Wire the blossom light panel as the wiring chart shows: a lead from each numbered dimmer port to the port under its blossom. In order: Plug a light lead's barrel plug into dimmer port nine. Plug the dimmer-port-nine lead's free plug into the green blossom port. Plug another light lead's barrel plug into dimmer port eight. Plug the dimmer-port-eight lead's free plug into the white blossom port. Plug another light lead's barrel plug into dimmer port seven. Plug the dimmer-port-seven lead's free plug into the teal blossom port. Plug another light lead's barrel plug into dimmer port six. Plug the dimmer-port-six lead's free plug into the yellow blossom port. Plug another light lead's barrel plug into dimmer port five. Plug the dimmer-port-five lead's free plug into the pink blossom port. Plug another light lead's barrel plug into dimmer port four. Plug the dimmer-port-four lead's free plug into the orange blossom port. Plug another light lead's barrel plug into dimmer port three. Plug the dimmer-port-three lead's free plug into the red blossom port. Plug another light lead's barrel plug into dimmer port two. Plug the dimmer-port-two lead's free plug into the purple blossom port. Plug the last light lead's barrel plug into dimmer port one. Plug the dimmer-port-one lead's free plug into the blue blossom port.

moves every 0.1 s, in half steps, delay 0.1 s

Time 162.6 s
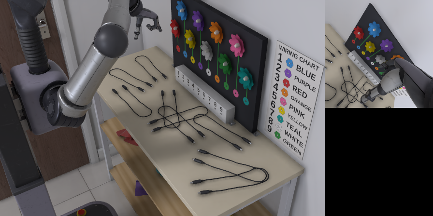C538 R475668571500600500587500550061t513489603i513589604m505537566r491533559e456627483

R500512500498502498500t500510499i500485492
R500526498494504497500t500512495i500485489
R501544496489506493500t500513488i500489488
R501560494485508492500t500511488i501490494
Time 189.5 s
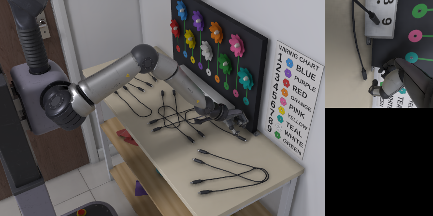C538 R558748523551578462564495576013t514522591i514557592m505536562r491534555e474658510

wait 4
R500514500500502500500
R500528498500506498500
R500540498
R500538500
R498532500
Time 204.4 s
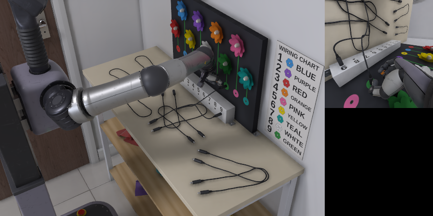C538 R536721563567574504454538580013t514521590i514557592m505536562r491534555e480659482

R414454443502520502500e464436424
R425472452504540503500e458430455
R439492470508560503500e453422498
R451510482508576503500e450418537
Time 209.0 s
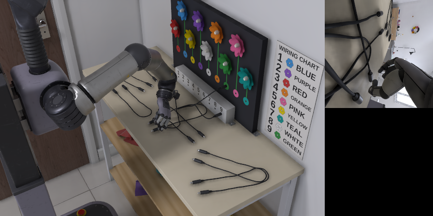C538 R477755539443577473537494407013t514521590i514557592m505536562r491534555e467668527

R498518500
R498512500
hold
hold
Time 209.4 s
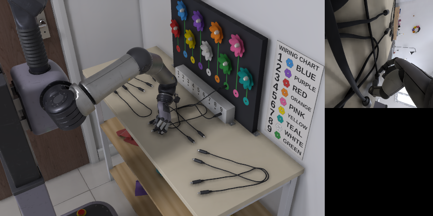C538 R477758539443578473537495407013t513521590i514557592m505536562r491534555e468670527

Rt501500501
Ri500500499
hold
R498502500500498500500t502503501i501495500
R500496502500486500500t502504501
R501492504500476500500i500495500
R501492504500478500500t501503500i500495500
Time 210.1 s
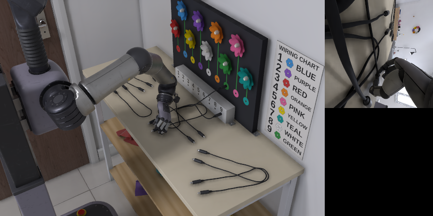C538 R477758539444578471541495409008t514524590i515553592m505536562r491534555e467669528

Rt500502500i500495500
Rt500502500i501495500
Rt500502500i501495500
Rt500499499i500499499
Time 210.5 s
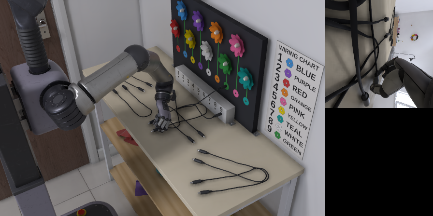C538 R478757539447578467548495412003t515527591i515548592m505536562r491534555e466668529

Rt500501498i500498498m500500499r500500499
Rt500502498i500498498m500500497r500500497
R498500500t501503499i501497499
R498506500m500500497
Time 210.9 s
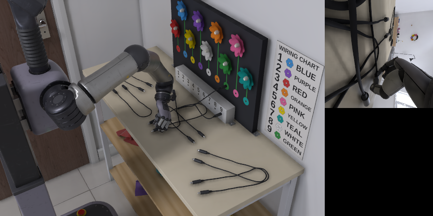C538 R478757539447578466548495412003t514527590i515548591m505537560r491534554e466668529

R498510500m500500497r500500498
R498510500t500504499i500497499r500500498
Rm500500498
Rt500503500r500501498
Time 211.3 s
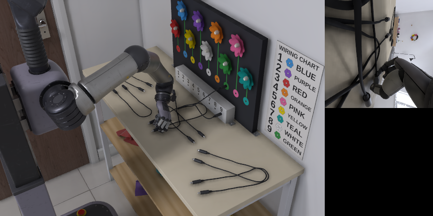C538 R478758539447578467547495412003t514527590i516547591m505537557r491534551e466669529

hold
hold
hold
hold
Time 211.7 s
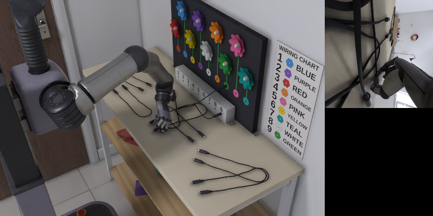C538 R478758540447578467547495412003t514527590i515547591m505537556r491535549e466669529

R498504500t502506498i501494498
R498502500t502510496i502491495m500501499
R498496500t502511496i502490495m500501498r500501499
R498486500r500501498
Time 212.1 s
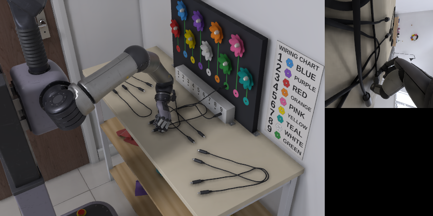C538 R478757539447578467548495412002t514527590i517547592m505537555r491535549e466669529

R498466500m500500498
R498442500500498500500t502510495i500489494e498458486
R502424500500492500500
R506416501502480502500
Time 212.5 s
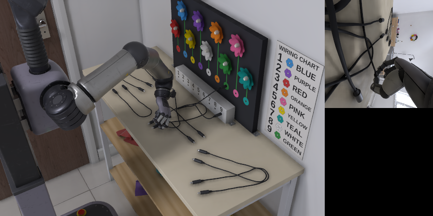C538 R478749540447578466549495413002t514528590i519547592m505537553r491536548e465662527

R514416502504460503500
R521422505507442505500
R525428507507428507500e471432480
R527432506505422507500e474434473
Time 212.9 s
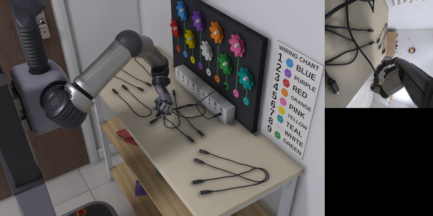C538 R482736540457578454573499431001t514528590i519546592m505537553r491536548e460650525

R529436506505420509500e477436465
R529442506503420510500e479440460
R531458508504418512500t503510495i499489493r500500499
R529474508502416512500
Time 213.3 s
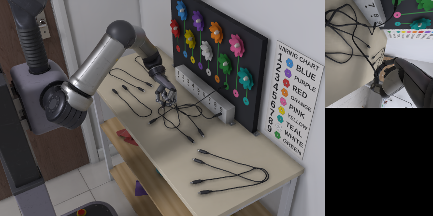C538 R488726541479577440596506473002t514528590i518547592m505537553r491536547e457640518

R531488508502414512500
R529494508499414510500t503511495i502490494e502470451
R531498508499414510500
R529500508497414510500
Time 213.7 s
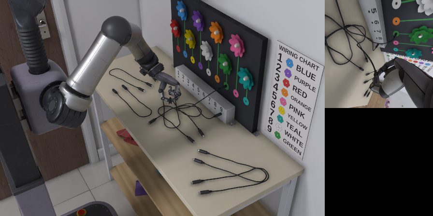C538 R494724542506577436596513525002t517527591i515546592m505537553r491536547e456634510

R531500508495414511500
R529500508493414511500e514488438
R529498508493414509500e519494431
R529500506491414509500
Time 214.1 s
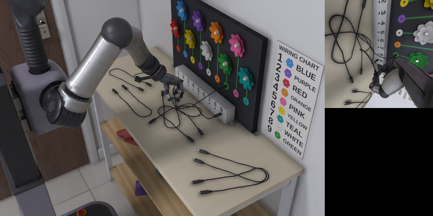C538 R501725544533576444570521569002t517527591i515546592m505537553r491536547e458632500

R529502506491414507500
R529508506491414505500
R529524506490416503500
R527544506490418501500t499511494i502491494
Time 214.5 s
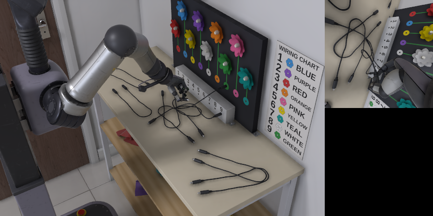C538 R507726545555575463526527593002t517527591i516546592m505537553r491536547e462633490

R527560506490420501500
R527566506490420499500
R527568506490422499500
R531568508490426497500
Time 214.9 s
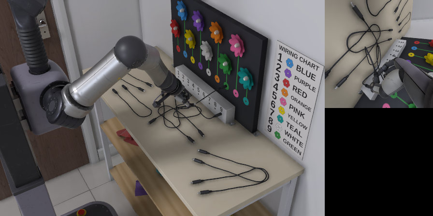C538 R512737547567573488480533592002t517527591i516547592m505537553r491536547e469640487

R543562517492442497500
R556554527496458497500
R563544536498478498500
R564534538
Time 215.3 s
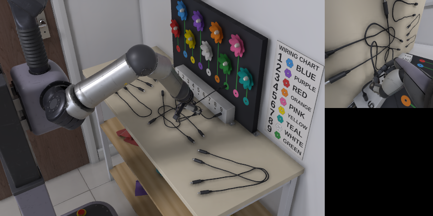C538 R522747551569572505455537581002t517527591i516547592m505537553r491536547e475649493

R551524534t499512494i502489493
R535514524
R518506514t500511495i502489494
Rt500507497i500492496m500501499
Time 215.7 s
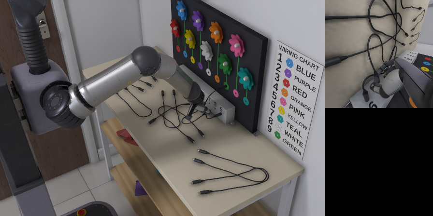C538 R529751556569572506454537581002t515527591i516547592m505537553r491536547e476654501

Rt500506498i500494497
Rt500506497
hold
hold
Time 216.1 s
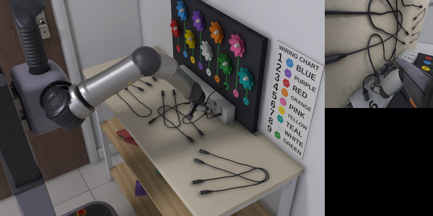C538 R529751556569572506454537581003t514527591i515547592m505538552r491536547e476655501

hold
hold
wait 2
R500498502495502509500
R503496504492506515500
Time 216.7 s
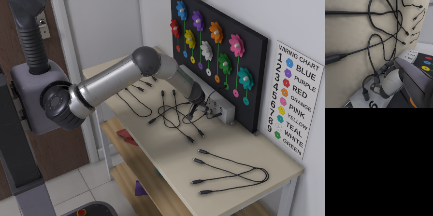C538 R529751556568573505454537581003t514527591i515547592m505538552r491536547e475655502

R503494508490506515500
R503494508493506511500
R505496505
R505498505498502502500
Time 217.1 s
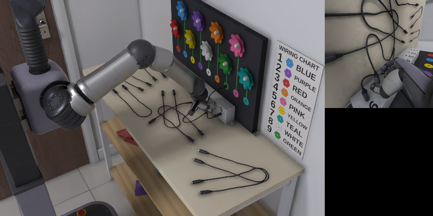C538 R530751557562578500454537581003t514527591i515547592m505538552r491536547e471654511

R504498503
R505498505
hold
R503496504
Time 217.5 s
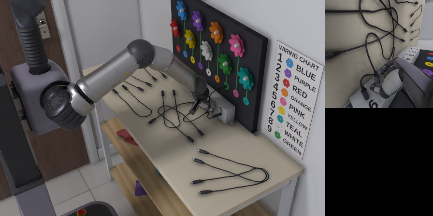C538 R531751558562578499454537580003t514527591i515547592m505538552r491536547e471655513

hold
hold
R500498502t501508497i502492496
Rt501509496i502491495
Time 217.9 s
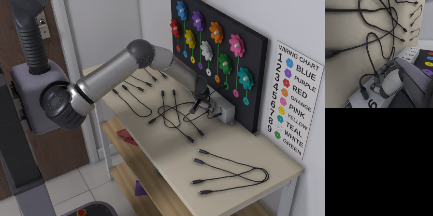C538 R531751558562578499454537580003t514527591i516547592m505538552r491536547e471655513

Rt501510496
hold
Rt501512494i501489493m500499501
R498498502t502518490i502484488r500500501
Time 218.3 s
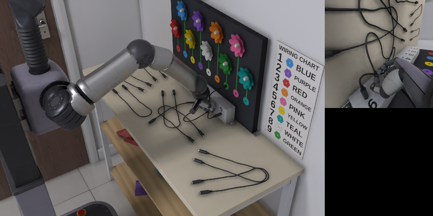C538 R532750558562578499454537580003t515527591i516546592m505538552r491536547e471655513

R498496502t503521487i504481485
R500494502
R504494503
R508494503r500500499
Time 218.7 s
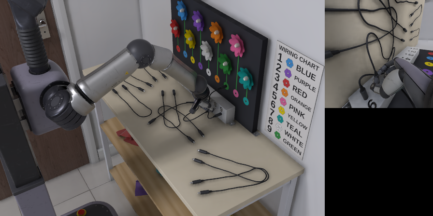C538 R531750558562578499454537580002t515527591i515546592m505537553r491536548e471655514

R510494501
R512496500
R514498500
R514498502
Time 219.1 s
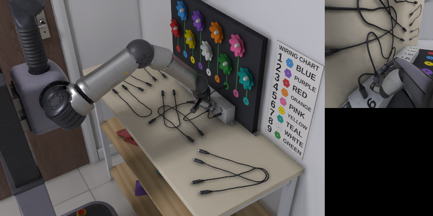C538 R532750558562579499453537580002t516527591i515547592m505537553r491536547e471656514

R514498502
R513498504
R511498505
R510496503
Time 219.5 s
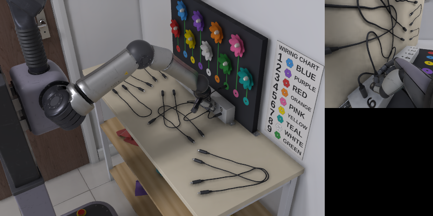C538 R533750559562579499453537580002t516527591i515547592m505537553r491536547e471656515

hold
hold
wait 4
R512496500
R514496502
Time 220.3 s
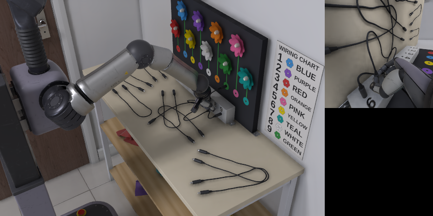C538 R533750559562579499453537580002t516527591i515547592m505537553r491536547e471656515

hold
R516496502
R516496502
R518498502
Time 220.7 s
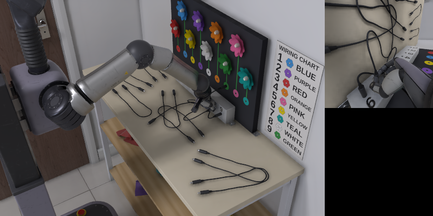C538 R533750559562579500453537580002t517527591i515547592m505537553r491536547e471657515

R521500503
R519500504
R517498504
hold
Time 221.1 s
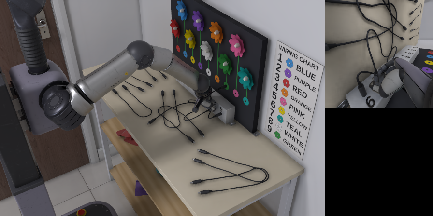C538 R534750559562578500453537580002t518528590i515547593m505537553r491536546e471657515

hold
R512496502
hold
R514496500
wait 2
R506498501
R500500500
R496500499
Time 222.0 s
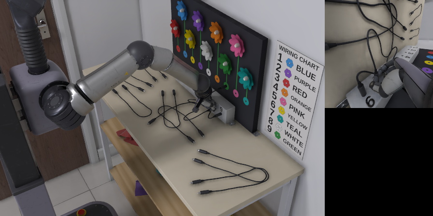C538 R534750559562578500453538580002t518528591i515547593m505537553r491536546e471657515

R494500499e501494492
hold
hold
Rt500521487i505479484
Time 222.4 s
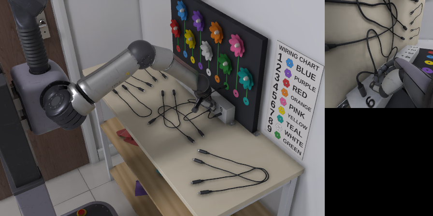C538 R533750559563578500454537580002t517528591i515547593m505537553r491536546e471656514

Rt500519488i505480485m500501499
Rt500519489i504481486
Rt499515492i503485490r500501500
Rt499511494i503488492
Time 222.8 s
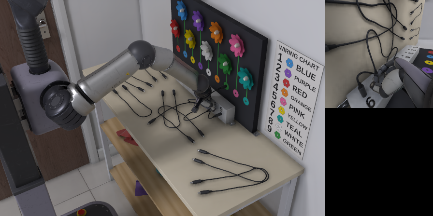C538 R533750559562578500454537580002t517528591i515547593m505538552r491536546e471656514

hold
R498498500
hold
Rt499508496i501493495m500499502r500499502
Rt499500498i500503497m500499505r500499504
Rt498495500i499509498m500499508r500497506
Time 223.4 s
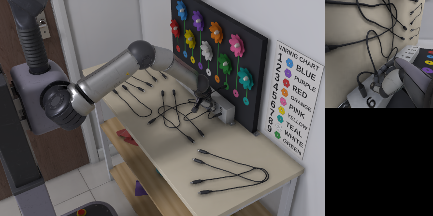C538 R533750559562578499454537580002t516528591i515548593m505537554r491536548e471656514

Rt498493500i499510499m500499505r500499505
Ri499508500r500499507
Ri500503500m500500503r500500507
Rt500499500r500500506
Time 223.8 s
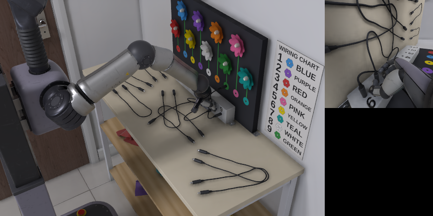C538 R533750559562578499454537580013t514521591i514557591m505536560r491533556e471656514

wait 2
R498498502t500501500
R496494503r501501500
R495488505r501501499
R486478502
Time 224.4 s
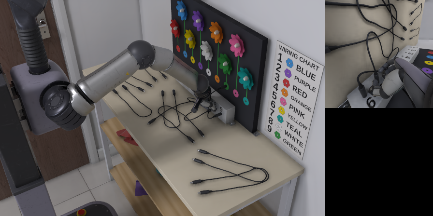C538 R533750559562578500454537580013t514522591i515557591m505537562r492534558e471656514

R473470497r500500498
R454466488
R436462474
R421454456
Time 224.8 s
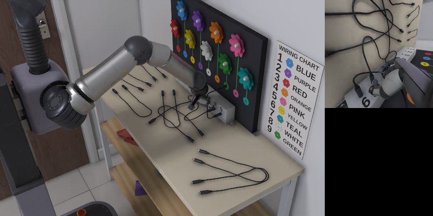C538 R528745558562578499454538580012t514522591i515557591m505537562r492534556e468648511

R414446445500502502500r500500499
R416442447502518502500
R426442461504536503500
R441446480508558503500
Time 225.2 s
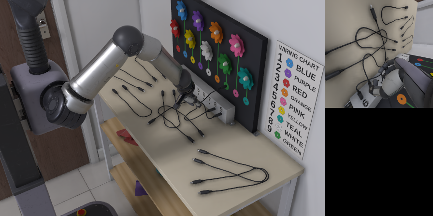C538 R514736549562578497458536583012t514522591i515557591m505537562r492534555e461634501

R453452496510572503500
R460456505512580502500
R463460509512582500500e419466555
R463470509512582498500e414474568
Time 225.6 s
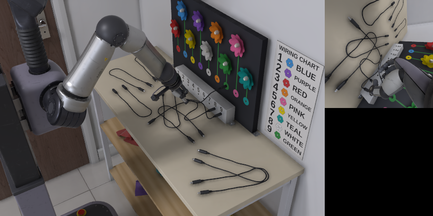C538 R506728547555580477496530595012t514522591i515557591m505537562r492534555e450626503

R463480509512584496500e431486560
R461490509511584494500e452496547
R462498505511586494500e474502532
R460500505511584492500e491508523
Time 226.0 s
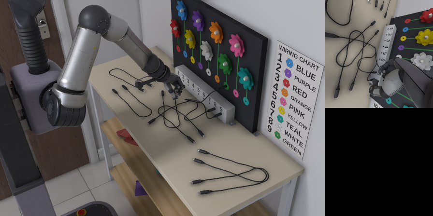C538 R499725548540582458544522587012t514522591i515557591m505537562r492534555e440625513

R461500507509584491500e508514517
R461498507507584489500e511518525
R461498507507586489500e518522528
R461498507504586487500e515526534
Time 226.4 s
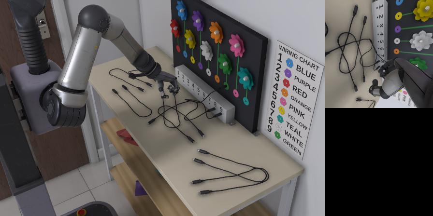C538 R492725549520583448583514554012t514522591i515557591m505537562r492534555e441627516

R461500507502584488500e521534534
R460506505500584488500e529542534
R460516505498584488500e537550535
R462528505496584486500e545562538
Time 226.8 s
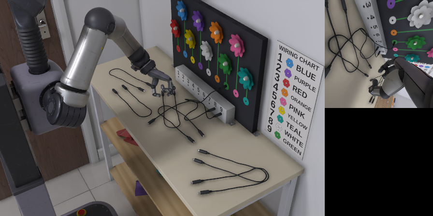C538 R484725550498583445600507506012t514522591i515557591m505537562r492534555e446634522

R463538507496582486500e549572538
R465544507494578489500e547574534
R466544505495572491500e537570533
R470546504495560493500e532566526
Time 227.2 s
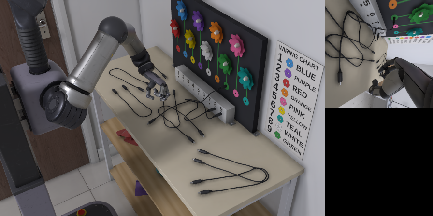C538 R477732551477583449591499458012t514522591i515557591m505537562r492534555e453646528

R476550503495546493500e531564520
R484556502496528497500e526560517
R492560501498514498500e516552516
R496554501e510542513
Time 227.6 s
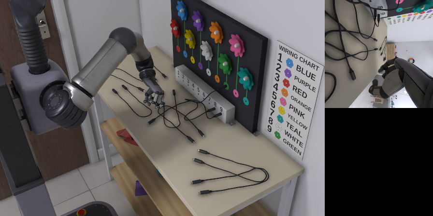C538 R473741552467583454577495436012t514522591i515557591m505537562r492534555e458657532

R498542500e505530509
R498524500
hold
hold
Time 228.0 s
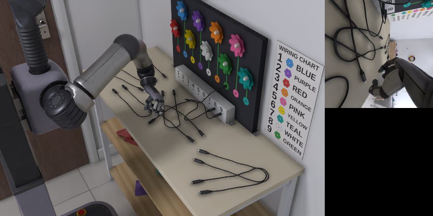C538 R473748552467582454576495435012t514522591i515557591m505537562r492534555e459661533

hold
hold
hold
R500498498
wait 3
